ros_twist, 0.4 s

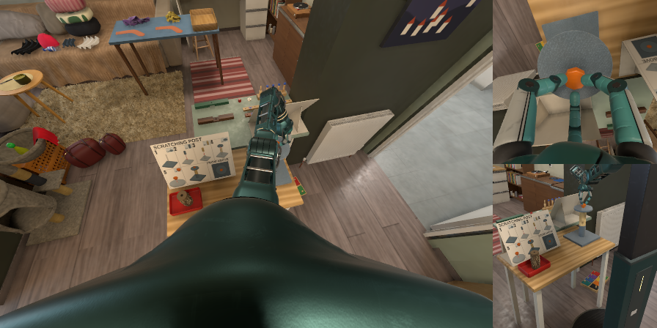R 592 -178 316, 1 1 -100, 52 86 1, 28, tips 0 -23 153, 17 10 152, -20 12 152. Base. Camera 95 -4 971, 50 -2 -87, -4 -100 0

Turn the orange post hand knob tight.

twist: {linear: {x: 0.000, y: 0.001, z: 0.019}, angular: {x: 0.01, y: 0.00, z: 1.83}}
gripper: {position: 0.032}
thumb: {thumb_x: 0.000, thumb_y: 0.000, thumb_z: 0.000}
index: {index_x: -0.005, index_y: -0.003, index_z: -0.003}
middle: {middle_x: 0.000, middle_y: 0.000, middle_z: 0.000}
cmd_vel: {linear: {x: 0.000, y: 0.000}, angular: {z: 0.000}}
